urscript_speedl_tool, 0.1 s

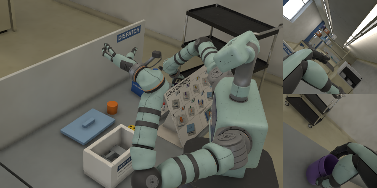R 303 1129 1857, -1 100 0, 82 1 57, 49, tips 13 9 105, 18 70 105, 3 71 105. L -30 529 1100, -10 -8 99, 99 9 11, 81, tips 13 10 103, 18 -89 104, 3 -89 105. Base. Camera 2036, 4 54 84, 100 -7 0

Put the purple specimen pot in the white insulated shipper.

speedl(in_tool([0.000, 0.000, -0.027, 0.00, 0.00, 0.00]), a=5) # right
rq_move(147) # right
set_thumb([0.000, 0.000, 0.000]) # right
set_index([0.000, 0.000, 0.000]) # right
set_middle([0.000, 0.000, 0.000]) # right
speedl(in_tool([0.000, 0.000, 0.000, 0.00, 0.00, 0.00]), a=5) # left
rq_move(0) # left
set_thumb([0.000, 0.000, 0.000]) # left
set_index([0.000, 0.000, 0.000]) # left
set_middle([0.000, 0.000, 0.000]) # left
set_base([0.000, 0.000, 0.00])
